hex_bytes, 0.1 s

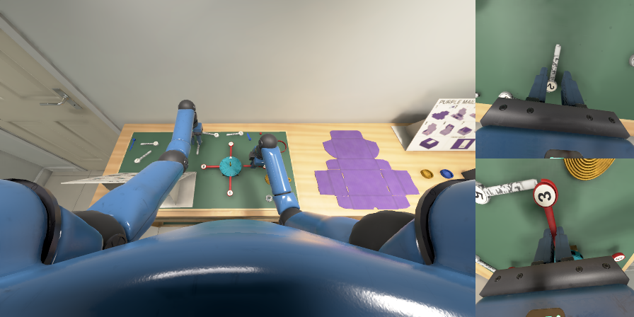R 84 775 373, -19 98 0, 0 0 -100, 10. L -239 764 517, 0 98 -20, -100 0 1, 28. Base. Head 0 62. Camera 830, 0 88 47, 100 0 0

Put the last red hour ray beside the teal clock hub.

800800800800800800FFF800800800800800800B45800800800800800
